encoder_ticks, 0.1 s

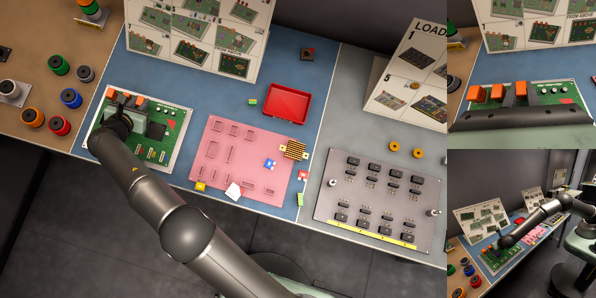R joints -68 59 -4 67 -62 49 -73, 481 603 46, 77 1 -63, 2 -100 1, 20. Torso joints 526. Base. Camera 177 256 1048, 23 7 -97, 31 -95 0
1274,2723,2004,2811,1342,2603,1214,20,526,0,0,2048

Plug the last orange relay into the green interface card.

1275,2736,2003,2805,1341,2598,1219,0,526,0,0,2048
